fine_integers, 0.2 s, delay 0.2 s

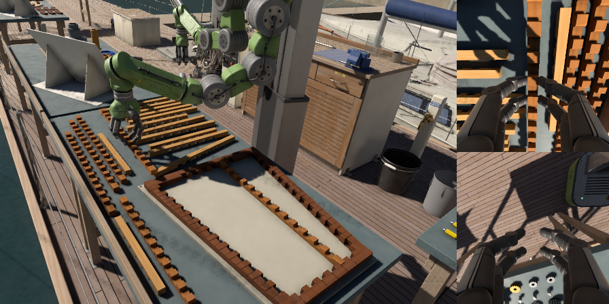R 215 -608 85, 0 0 -100, 0 100 0, 23, tips 18 -19 146, 18 19 146, -18 19 146, -18 -19 146. L 536 177 55, 0 1 -100, 95 30 0, 11, tips 18 14 146, 18 -14 146, -18 -13 146, -18 14 145. Base. Camera 523 1207 633, -28 -80 -52, -96 28 7
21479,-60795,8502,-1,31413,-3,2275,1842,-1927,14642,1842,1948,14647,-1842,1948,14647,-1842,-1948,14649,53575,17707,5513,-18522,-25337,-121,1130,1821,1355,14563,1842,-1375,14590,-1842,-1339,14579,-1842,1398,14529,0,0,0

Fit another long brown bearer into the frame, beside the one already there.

21486,-60797,8499,0,31412,-1,2265,1842,-1949,14723,1842,1901,14692,-1842,1901,14692,-1842,-1900,14694,53553,17681,6425,-18530,-25371,-23,0,1818,-1253,13101,1842,2352,12266,-1842,2248,12299,-1842,-2176,12358,-5,7,2
